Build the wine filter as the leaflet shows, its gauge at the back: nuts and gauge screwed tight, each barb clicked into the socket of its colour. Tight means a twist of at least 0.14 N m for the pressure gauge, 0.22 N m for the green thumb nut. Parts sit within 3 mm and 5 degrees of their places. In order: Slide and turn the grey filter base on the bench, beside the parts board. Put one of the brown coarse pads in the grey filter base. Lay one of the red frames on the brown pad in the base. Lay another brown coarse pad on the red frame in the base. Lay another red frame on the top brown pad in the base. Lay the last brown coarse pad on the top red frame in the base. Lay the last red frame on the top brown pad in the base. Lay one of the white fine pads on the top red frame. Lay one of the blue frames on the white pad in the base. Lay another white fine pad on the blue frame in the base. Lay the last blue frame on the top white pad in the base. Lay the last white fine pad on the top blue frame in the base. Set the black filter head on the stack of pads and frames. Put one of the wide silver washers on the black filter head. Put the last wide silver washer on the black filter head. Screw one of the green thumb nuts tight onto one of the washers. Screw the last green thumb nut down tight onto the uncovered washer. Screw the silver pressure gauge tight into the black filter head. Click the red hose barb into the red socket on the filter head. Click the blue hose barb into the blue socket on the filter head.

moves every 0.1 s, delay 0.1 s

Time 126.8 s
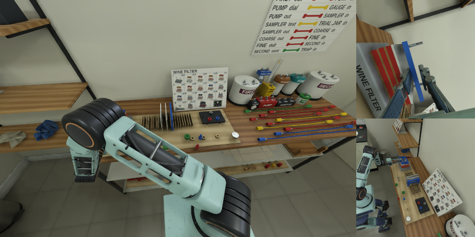C546 R400618361485498599500400498023e456544294

R505500474499500501494
R510495476497503503500
R516488483493507505500
R526481498488512509500
R534475511483516513500e535461514
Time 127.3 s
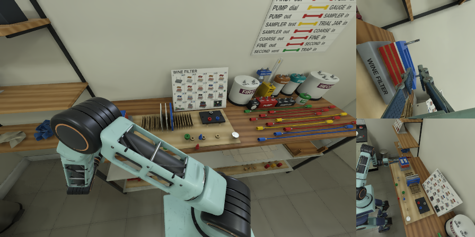C546 R406615351491505599506400506017e461535292

R538474520480518516500
R539476523479520516500
R539479523478520516500
R539483523478520517500
R539487523479520517500
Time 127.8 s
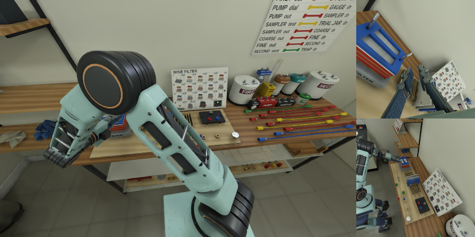C546 R427602362517544588541415534017e485515299

R538491523479520516500
R538496522478519516500
R537499522479519516500
R538503522479519516500
R537507522479519517500e533500520
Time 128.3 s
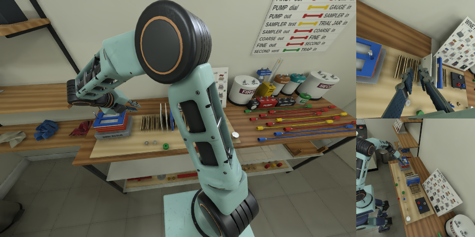C546 R448600374525580554577449539017e506508304

R537511523479519517500
R537514522479519516500
R535518521480518515500
R532518519482516514500
R525515515486512511500
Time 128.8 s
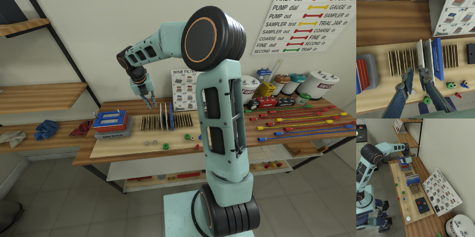C546 R468607386509599512597488520017e522513319

R515510509491508507500
R507505503496504503500
hold
hold
hold
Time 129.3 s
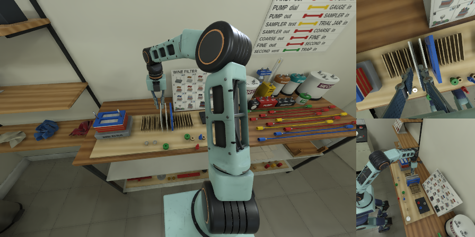C546 R474611389501600500599499511017e525516323

R500504500
R500509500
R500515500
R500520500
R500522500
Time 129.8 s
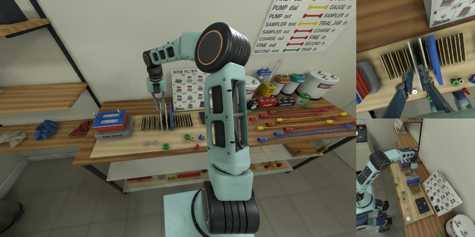C546 R474615389501600500599499511017e525518324

R500521500
R500516500
R500511500
R500505500
hold
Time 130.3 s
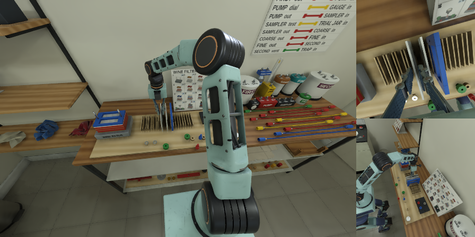C546 R474624389501600500599499511017e524520326

hold
R500500500500500500483
hold
hold
hold
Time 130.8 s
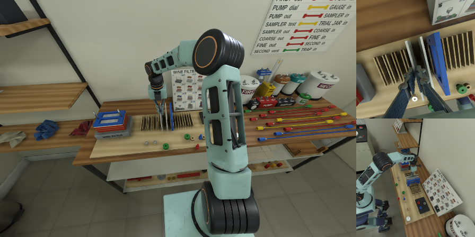C546 R474625389501600500599499511004e524520326

hold
hold
hold
hold
R500491500
R500481500e504495496
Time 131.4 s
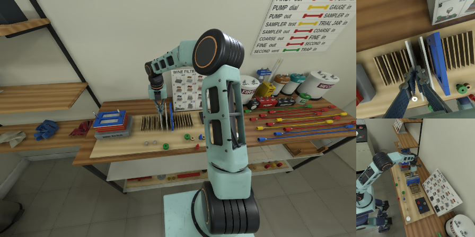C546 R474624389501600500599499511004e524520326

R499468499501499499500e503492492
R496461498503498498500
R487462495507494494500
R477470492511489490500
R468479488516485486500
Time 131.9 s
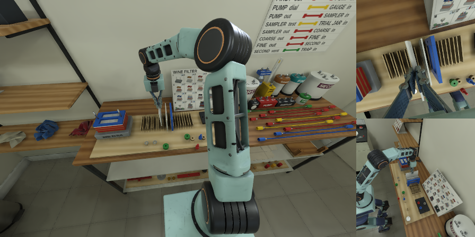C546 R470606388506599508598492517004e520513318

R463487486520482484500
R460491485522480483500
R460493485522480483500
R460493486522480484500
R461495486522480484500
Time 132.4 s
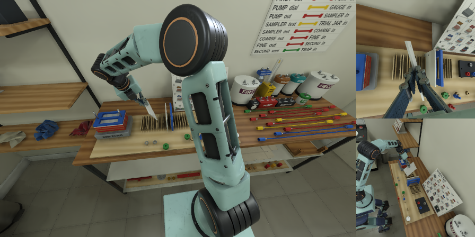C546 R450600381525583549580453539004e503510306

R461497485521481484500e467509490
R460498485521481484500e466512493
R459499486522480483500e465515492
R459499486522480483500
R459500485522480484500
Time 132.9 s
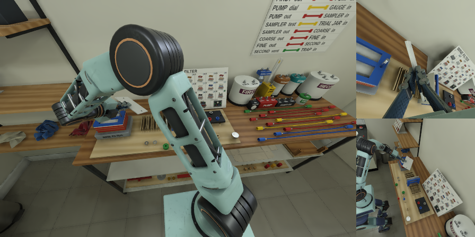C546 R427598373520548586544418536004e484517300

R459501485522480484500
R460503485521481484500
R460505486520481484500
R467510487517484487500
R476514490513488490500
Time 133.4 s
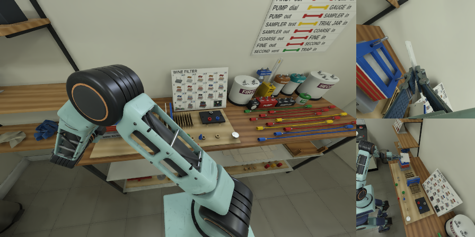C546 R405599364494508600508401509004e467529295

R486513495508493494500
R494509499504497497500
R499505500
hold
hold
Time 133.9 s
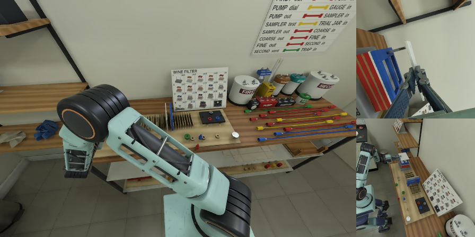C546 R400604362485498599500400498004e462535294

hold
R500503500
R500507500
R500511500
R500513500
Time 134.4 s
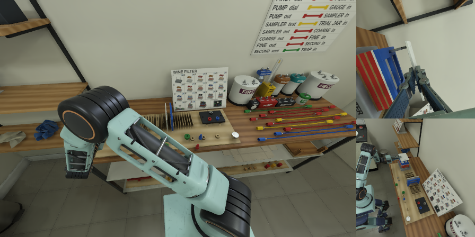C546 R400607362486498599500400498004e461537294

R500516500
R500518500
R500516500
R500512500
R500506500
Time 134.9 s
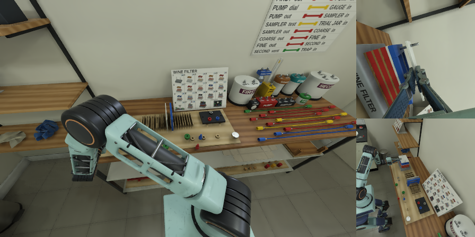C546 R400616362486498599500400498004e458543295

hold
hold
R500500500500500501514
R500500500500500501510
R500500500500500500500
hold
